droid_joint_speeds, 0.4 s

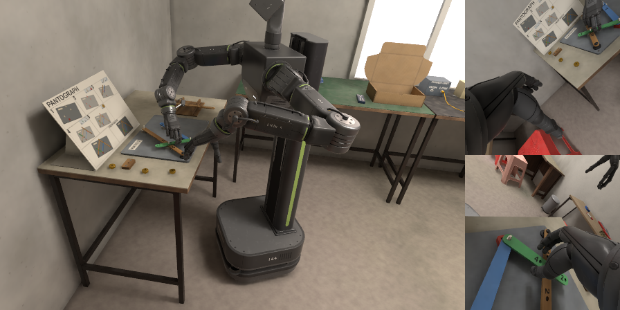R joints 81 35 -104 99 108 -44 -49, 443 -26 44, -1 0 -100, -16 99 0, 34, tips 12 16 105, 20 62 106, 6 63 105, -8 34 55, -18 33 50. L joints 127 103 -120 124 91 -63 -8, 398 372 193, 0 0 -100, -87 50 0, 81, tips 13 10 103, 18 -89 104, 3 -90 105, -11 -90 102, -24 -88 86. Torso joints 665. Base. Camera 560 1164 699, -26 -81 -52, -96 27 6

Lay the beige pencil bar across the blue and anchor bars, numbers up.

[0.36, 0.65, -0.11, 0.64, -0.25, 0.08, 0.71, 0.58, 0.000, 0.000, 0.000, 0.000, 0.000, 0.000, 0.000, 0.000, 0.000, 0.000, 0.000, 0.000, 0.000, 0.000, 0.000, 0.00, 0.00, 0.00, 0.00, 0.00, 0.00, 0.01, 0.00, 0.000, 0.000, 0.000, 0.000, 0.000, 0.000, 0.000, 0.000, 0.000, 0.000, 0.000, 0.000, 0.000, 0.000, 0.000, -0.001, 0.000, 0.000, 0.000]
